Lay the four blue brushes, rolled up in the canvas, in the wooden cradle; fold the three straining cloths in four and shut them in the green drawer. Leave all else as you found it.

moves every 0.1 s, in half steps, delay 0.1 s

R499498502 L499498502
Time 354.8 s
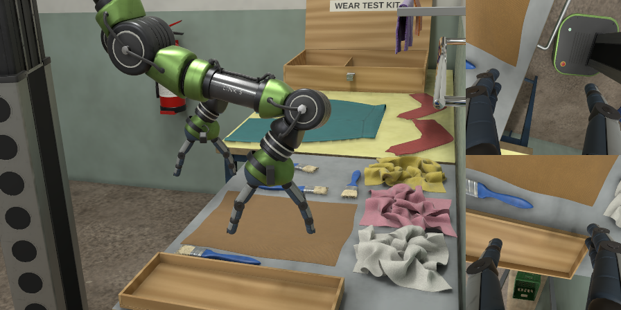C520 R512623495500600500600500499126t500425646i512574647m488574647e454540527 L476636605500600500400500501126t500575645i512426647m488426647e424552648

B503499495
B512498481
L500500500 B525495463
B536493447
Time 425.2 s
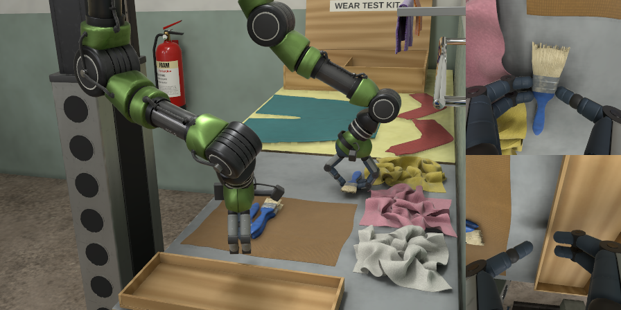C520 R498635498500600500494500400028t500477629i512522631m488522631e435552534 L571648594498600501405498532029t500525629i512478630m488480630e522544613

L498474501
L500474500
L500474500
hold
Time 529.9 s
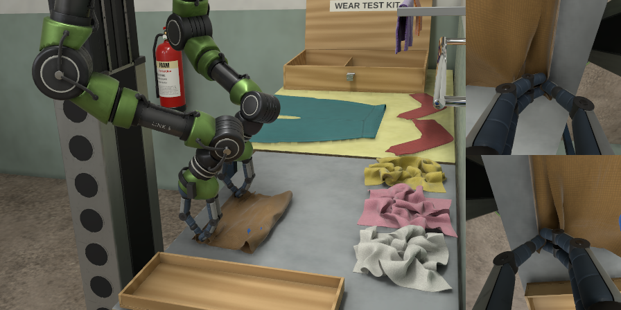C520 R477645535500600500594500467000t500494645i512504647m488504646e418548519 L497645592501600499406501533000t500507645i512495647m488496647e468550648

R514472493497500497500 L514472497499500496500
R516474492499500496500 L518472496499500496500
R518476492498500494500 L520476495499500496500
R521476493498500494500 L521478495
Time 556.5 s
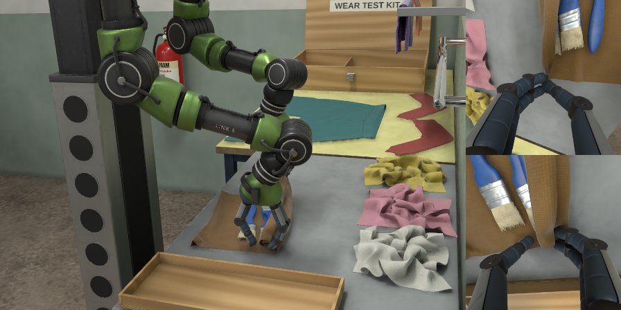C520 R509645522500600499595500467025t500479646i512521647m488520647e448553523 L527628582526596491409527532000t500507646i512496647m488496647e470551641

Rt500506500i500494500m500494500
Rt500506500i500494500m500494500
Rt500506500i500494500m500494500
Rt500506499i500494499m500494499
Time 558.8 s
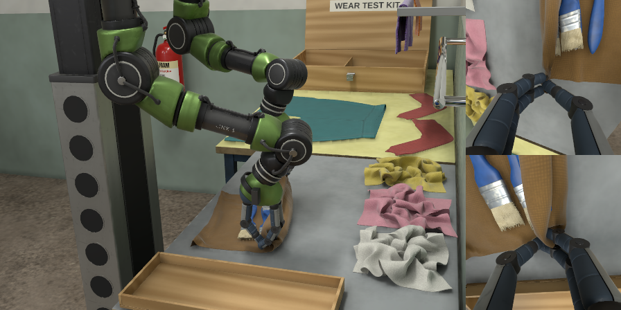C520 R509645522500600499595500467000t500497645i512505647m488500646e448553523 L527628582526596491409527532000t500507646i512496647m488496647e470551641

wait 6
R498496501
R498492501
R498484501
R498478501
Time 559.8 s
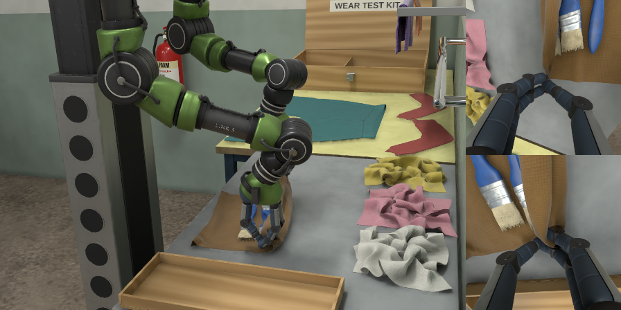C520 R509645522500600499595500467000t500497645i512505647m488500646e448553523 L527628582526596491409527532000t500507646i512496647m488496647e470551641

R500474500
R502472499
R506472498
R504474499
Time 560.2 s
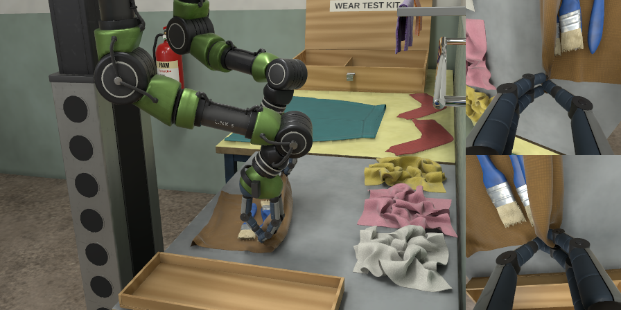C520 R510641522500600500595500467000t500497645i512505647m488500646e446553523 L527628582526596491409527532000t500507646i512496647m488496647e470551641

R504482499
hold
hold
hold
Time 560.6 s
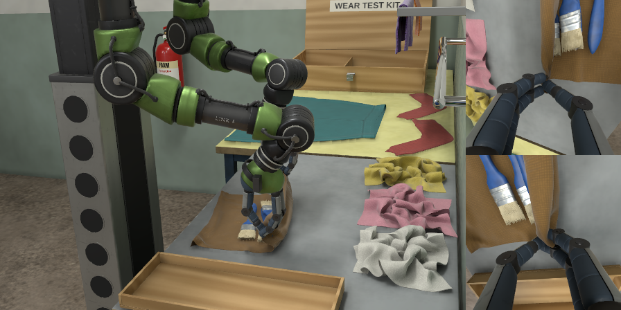C520 R510638522500600500595500467000t500497645i512505647m488500646e446553523 L527628582526596491409527532000t500507646i512496647m488496647e470551641

hold
hold
hold
R498498501
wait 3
R500494500499502496500
R500488500498502494500
R502482499497500491500 L499498498
R502478499496500489500
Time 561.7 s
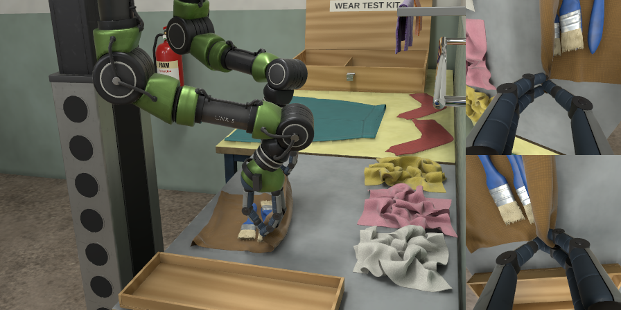C520 R511637522501600499594498467000t500497645i512505647m488500646e445553523 L527628582526596491409527532000t500507646i512496647m488496647e470551641

R502476499495500487500 L501496497
R504474499495500487500
R503474501495500487500 L502496499
R504474501495500485500
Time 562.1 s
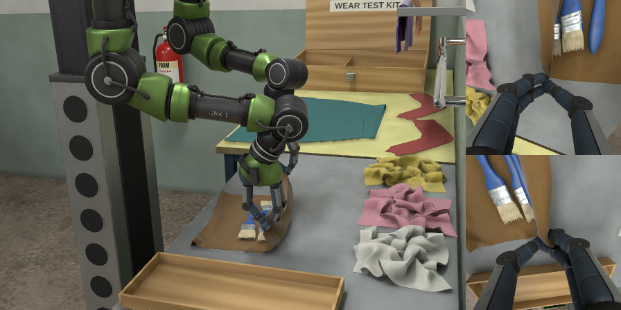C520 R511634521508600497594492467000t500497645i512505647m488500646e441553523 L528627582526596491409527532000t500507646i512496647m488496647e470551641

R503476501495500485500
R502476499494500483500 L500496500
R500474500494500483500 L498496501
R496474501494500483500 L496496501499500498500
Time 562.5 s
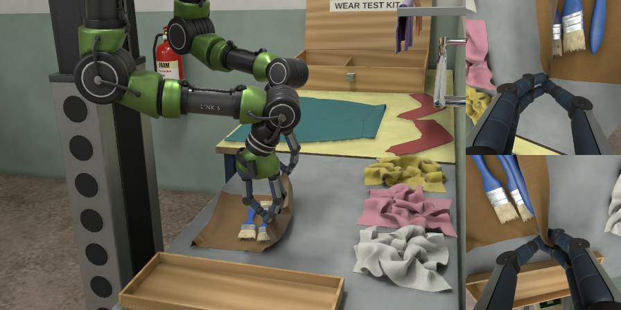C520 R512630521516599494593483467000t500497645i512505647m488500646e436552523 L528627582526596491409527532000t500507646i512496647m488496647e470551641

R493476505495500485500 L492496503
R487478505496500489500 L489494504
R485482505497500491500 L485494505499500498500
R483486506 L485494505
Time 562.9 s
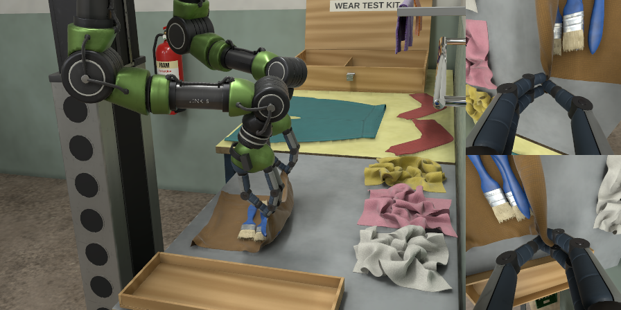C520 R512626522524597491591474468000t500497645i512505647m488500646e430551523 L527627582526596491409528532000t500507646i512496647m488496647e469551642

R487488506498500494500 L487496505499500496500
R489492504 L489496504
L492498503
R496498501
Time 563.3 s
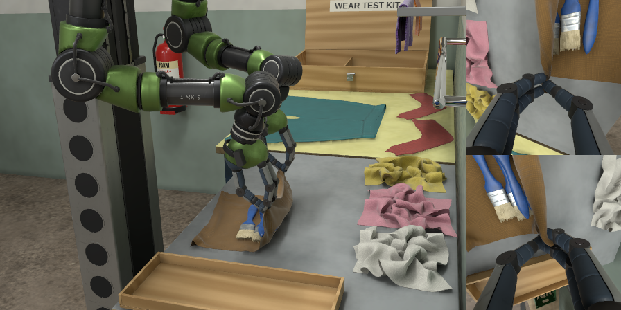C520 R510624522527596490590471468000t500497645i512505647m488500646e426551523 L525626582528596490410529532000t500507646i512496647m488496647e468550644

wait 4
R498500501
hold
hold
R494502502 L494500502
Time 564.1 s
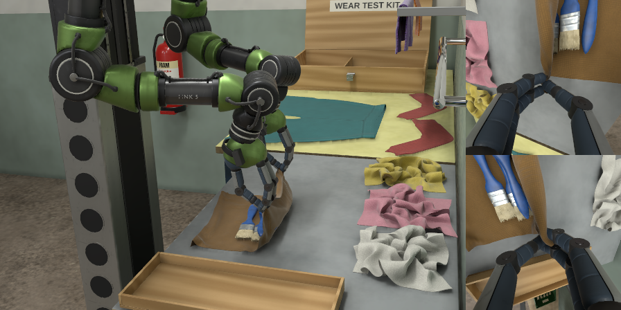C520 R510624522527596490590471468000t500497645i512505647m488500646e425550523 L525626583528595490410530532000t500507646i512496647m488496647e468550644

R491504503 L491502503498498501500
R483504506499498498500 L483504506
R479506507 L479504507498496501500
R475506509499496498500 L477506506
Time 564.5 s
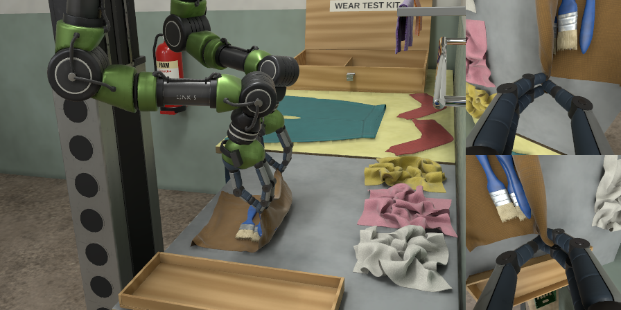C520 R508625523528596490590471469000t500497645i512505647m488500646e424550523 L523626583528596490410530531000t500507646i512496647m488496647e467550645

R475506509 L475506509
R475506509500496500500 L475506509500496500500
R474508509500496500500 L475506509
R475508509499496498500 L477508506497496499500
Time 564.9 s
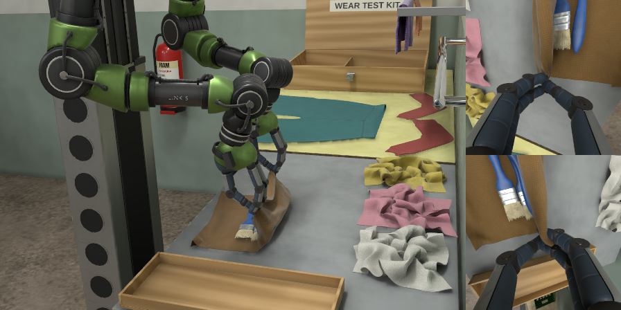C520 R504626524528595490591470471000t500497645i512505647m488500646e421549522 L520627584528596490409530529000t500507646i512496647m488496647e466549648

R475510509499496498500 L475508507
R475510507 L475510509497496499500
R475512507498496501500 L477510506
R477514506 L479512507498496501500
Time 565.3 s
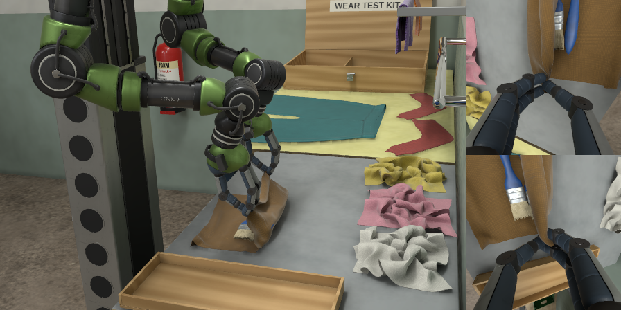C520 R501627525529595490591469473000t500497645i512505647m488500646e417548521 L516629585529595490409530527000t500507646i512496647m488496647e465548651

R479516507 L480512505
R479516507500498500500 L481514507
R481518507 L482514504500498500500
R480518505500496500500 L482516504
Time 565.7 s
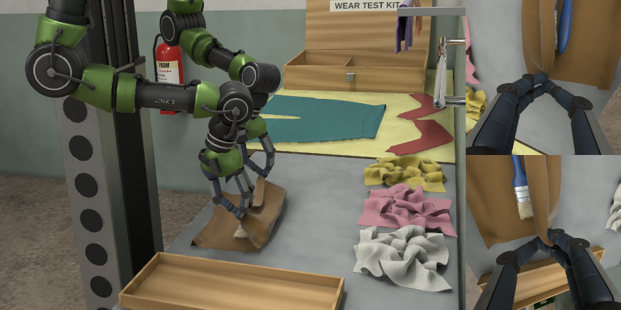C520 R497630526529595490592469474000t500497645i512505647m488500646e415547520 L513631586529595490408530525000t500507646i512496647m488496647e464547653

R482520504 L482516504500498500500
R482520504 L484518503498498501500
R485522505500498500500 L486518503498498501500
R485522505498498501500 L486520503498496501500
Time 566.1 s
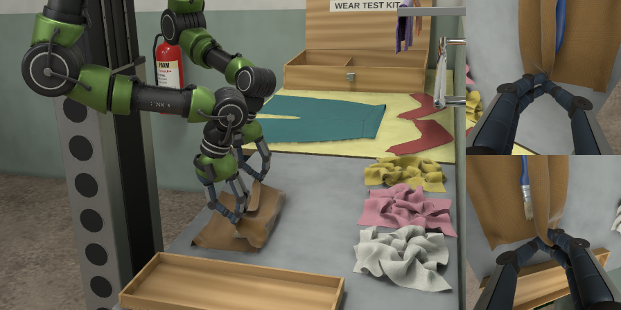C520 R495633527529595490592469475000t500497645i512505647m488500646e414547519 L510633587529595490408530524000t500507646i512496647m488496647e464547655

R487522505 L489522504
R489522504498498501500 L489522504
R491524503501498502500 L491522503501498502500
R492524503 L492524501501498504500
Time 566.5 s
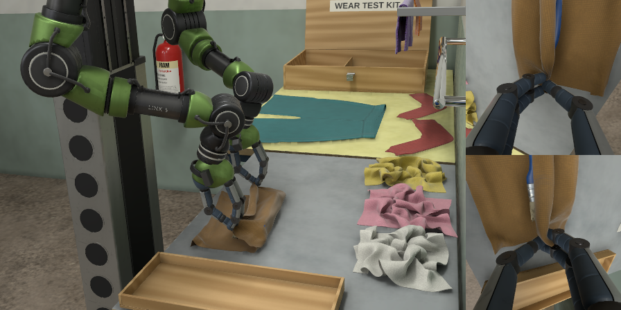C520 R493637528529595490592470477000t500497645i512505647m488500646e413547518 L509637587529595490407530523000t500507646i512496647m488496647e465547655

R494524502501498504500 L496524499
R496522501501498504500 L497524499499498504500
R496520501 L498520501
R498516501501498502500 L498516501
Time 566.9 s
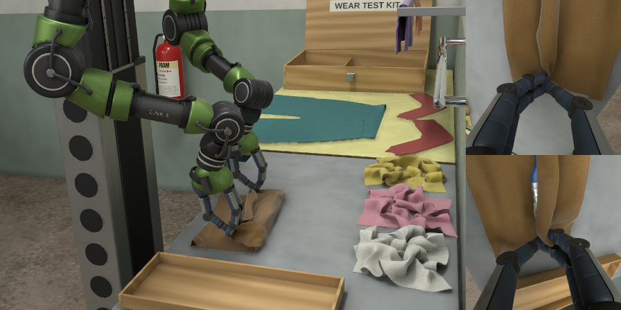C520 R492641528527596491593471477000t500497645i512505647m488500646e415547518 L508641587527596490407528522000t500507646i512496647m488496647e465547654

R498512501501498502500 L498512501501500502500
R498508501
L500504500
hold
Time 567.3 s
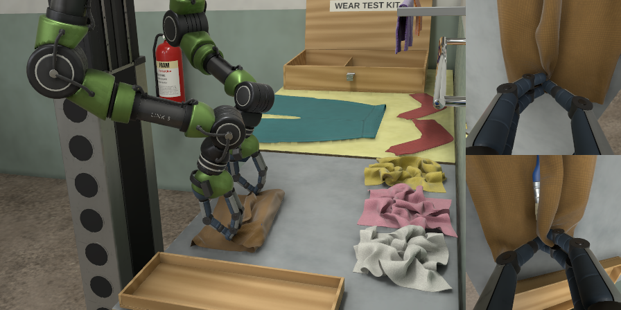C520 R491643528526596491594472478000t500497645i512505647m488500646e416547518 L508642587526596491406527522000t500507646i512496647m488496647e466548653

hold
hold
hold
hold
Rt500521487i500480490m500484491 Lt500475486m500520490
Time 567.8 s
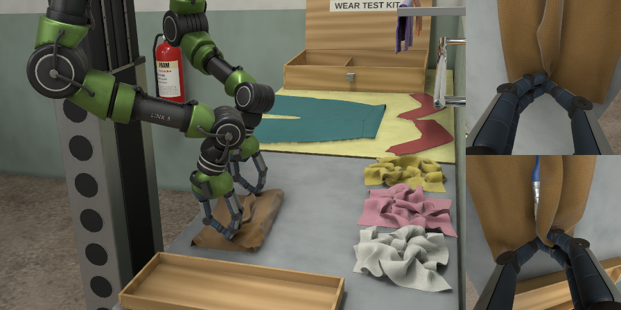C520 R491643528526596491594472478000t500497645i512505647m488500646e416547518 L508643587526596491406527522000t500507646i512496647m488496647e466548653

Rt500513492i500489494m500493495 Lt500484491i500510494m500511494
Rt500495498i500505498m500510500 Lt500501497i500495498m500494498
Rt500484500i500511499m500517500 Lt500513499i500485499m500486499
Rt500481501i500513500m500514500 Lt500516500i500483500m500483500
Rt500484502i500515501m500514501 Lt500514501
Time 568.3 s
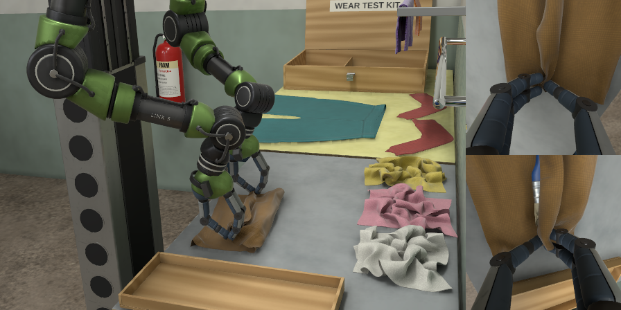C520 R491643528526596491594472478006t500488644i512511646m488511646e416547518 L508643587526596491406527522008t500513645i512488646m488488646e466548653

Rt500493501i500509501 Lt500506500i500494500m500493500
Rt500498500i500504500 Li500499500m500498500
Rm500502500
Rt500501500 L498500501
R498500501
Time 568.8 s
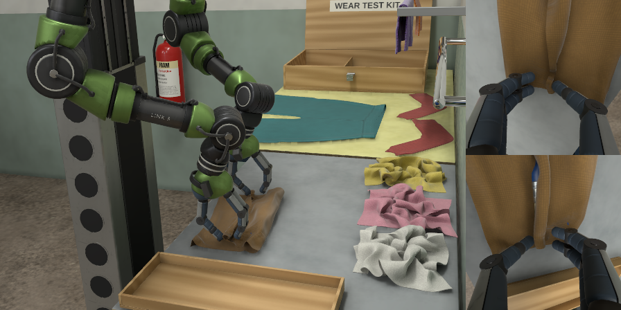C520 R491643528526596491594472478026t500478646i512521646m488521647e416547518 L508643587526596491406527522026t500522645i512479646m488479647e466548653

L496500501
R496500501 L496500501
R496498501 L494500502
R494498502 L494500502
R492500503 L492500503
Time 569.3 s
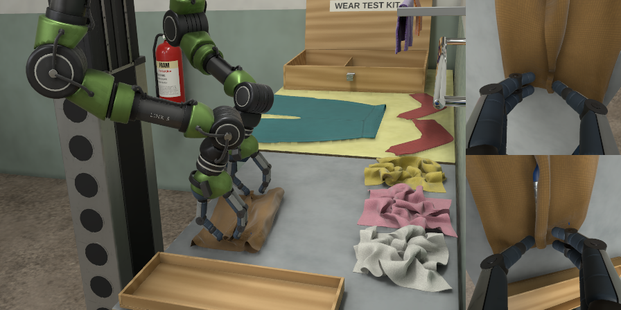C520 R491643528526596491594472478026t500478646i512521646m488521647e416547518 L507643587526596491406527522026t500522645i512479646m488479647e466548653

R489500504 L491498503
R487498505 L487498505
R485496505 L485496505
R483494506 L483496506
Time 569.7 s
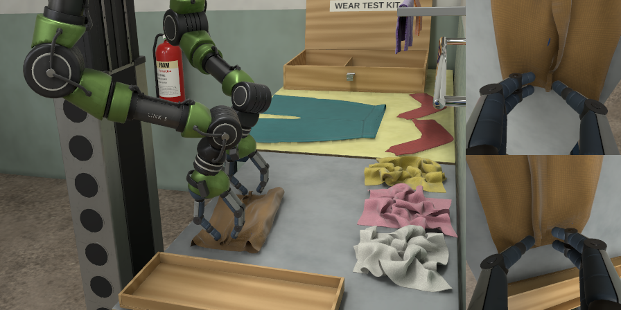C520 R489643529526596491594472478026t500478646i512521646m488521647e415547518 L506643588526596491406527522026t500522645i512479646m488479647e466547655

R481492507 L481492507
R479488507 L479486507
R477482508 L477480508
R477476508 L475476509
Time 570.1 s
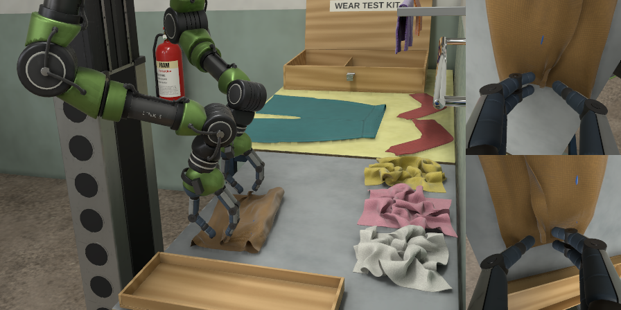C520 R486641530526596491594472478026t500478646i512521646m488521647e412546516 L503641589526596491406527522026t500522645i512479646m488479647e466546657

R477476508 L477476508
R483482506 L483484506
L491490503
hold
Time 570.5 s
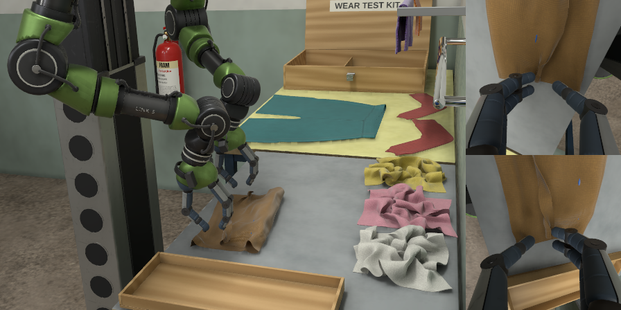C520 R483638531526596491594472478026t500478646i512521646m488521647e409544513 L499638590526596491406527522026t500522645i512479646m488479647e466545662

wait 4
L502500499
hold
hold
hold
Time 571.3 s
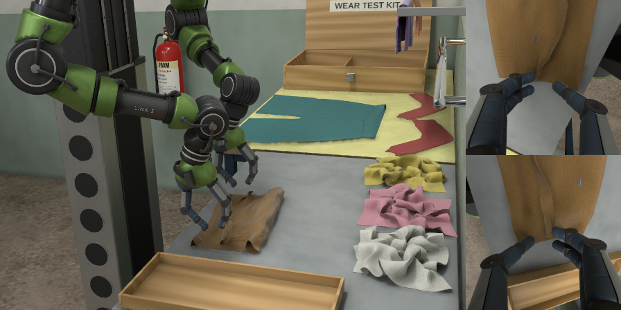C520 R483638531526596491594472478026t500478646i512521646m488521647e408544513 L499638590526596491406527522026t500522645i512479646m488479647e466545662

R498500501502500506500 L495502498502498506500
R494502500505500513500 L489502498505498513500
R488502502508498523500 L479502495508498523500
R485504501508498529500 L473502495510498528500
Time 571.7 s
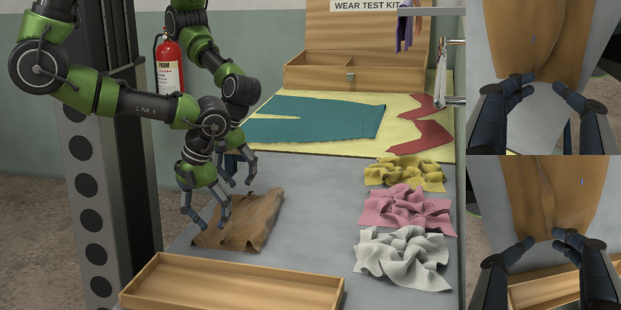C520 R482638531523597493595476478026t500478646i512521646m488521647e409544514 L498638590522597492405524521026t500522645i512479646m488479647e466545661

R486504503509498533500 L473504495511498530500
R486504503509498531500 L473504495511498530500
R488502502509498525500 L477504495509498525500
R490502501507498519500 L482502496507498519500
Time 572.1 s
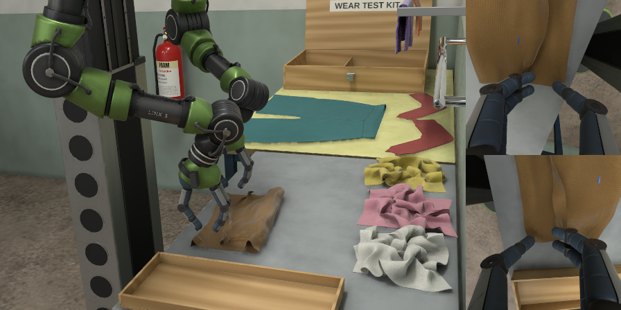C520 R479639532506600498597493478026t500478646i512521646m488521647e414547518 L494639589507600498402507521026t500522645i512479646m488479647e467547656

R494500500 L489500498504500511500
hold
L498500501
hold
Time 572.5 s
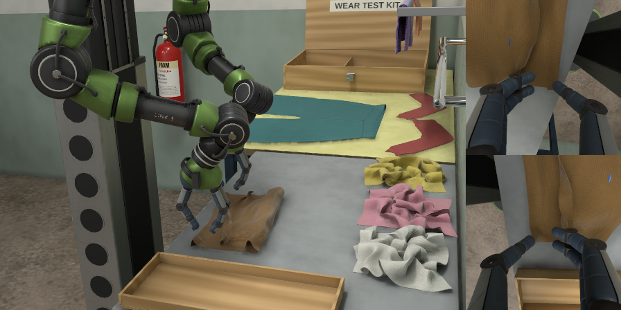C520 R478639532500600500598500479026t500478646i512521646m488521647e417548519 L492639589500600500402500521026t500522645i512479646m488479647e468548653

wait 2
R498506501 L498506501
R496512501 L494512502
R494522502 L491520503
R493526505 L489524504
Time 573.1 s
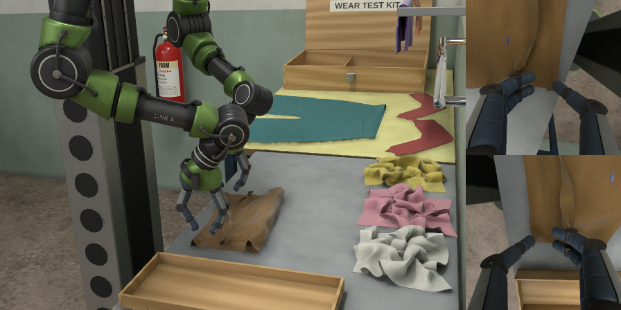C520 R478640532500600500598500479026t500478646i512521646m488521647e417548519 L491640589500600500402500521026t500522645i512479646m488479647e468548653

R495528504 L489528506
R496526501 L493528505
R498522501 L494522502
R498518501 L498516501
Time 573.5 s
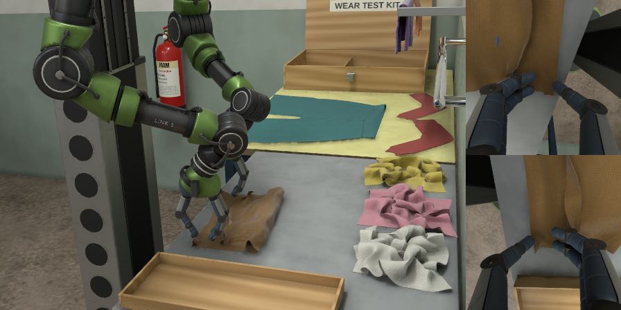C520 R477644532500600500598500479026t500478646i512521646m488521647e419548519 L490644590500600500402500521026t500522645i512479646m488479647e469549652

L498510501
hold
hold
hold
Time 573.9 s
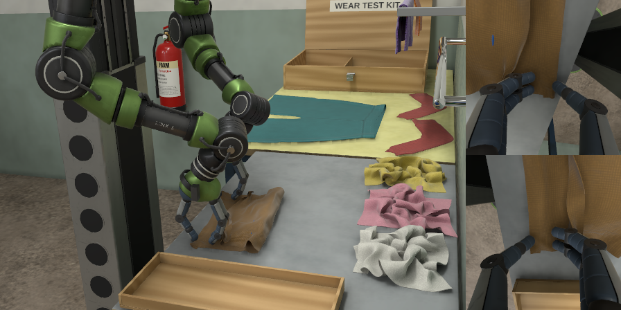C520 R477646532500600500598500479026t500478646i512521646m488521647e419549519 L490646590500600500402500521026t500522645i512479646m488479647e470549652

hold
R498502501 L500500500
R498504501 L500504500
R500506500 L500506500
R500508500 L500508500
L500508500
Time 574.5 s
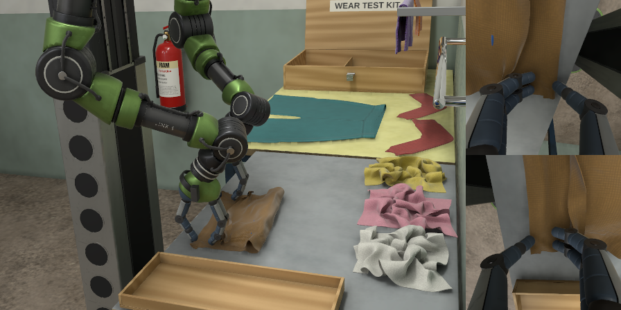C520 R477646532500600500598500479026t500478646i512521646m488521647e420549519 L490646590500600500402500521026t500522645i512479646m488479646e470549651

Lt500498500i500501500m500501500
Lt500495499i500503500m500504500
Rt500499500 Lt500494498i500504499m500504499
Lt500495499
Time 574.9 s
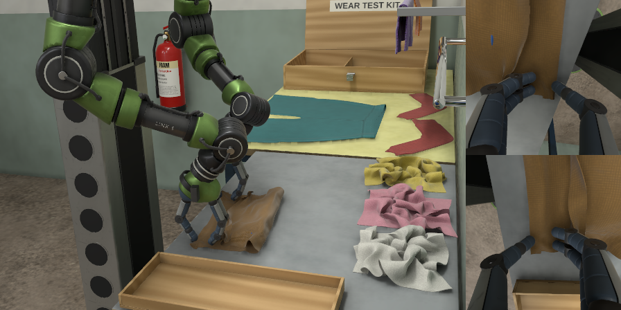C520 R477646532500600500598500479025t500478645i512521646m488521646e420549519 L490647590500600500402500521021t500520644i512481646m488481646e470549651

L498506501t500498500i500501500m500501500
Ri500501501 Lt500501501i500499501
Lt500502501m500499501
Rm500501501
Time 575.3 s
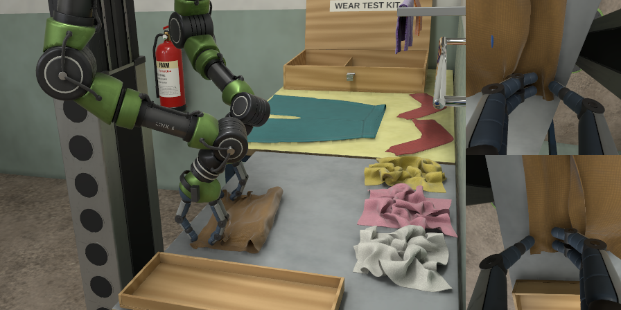C520 R477646532500600500598500479025t500478645i512520646m488521646e420549519 L490647590500600500402500521016t500517644i512483645m488483645e470549651

Lt500503501
Rt500504501i500496501m500496501 Lt500501501i500500501m500500501
R500504500 L500504500t500494498i500505499m500505499
R502504499501502502500t500505500i500495500m500495500 Lt500486495i500511497m500511497
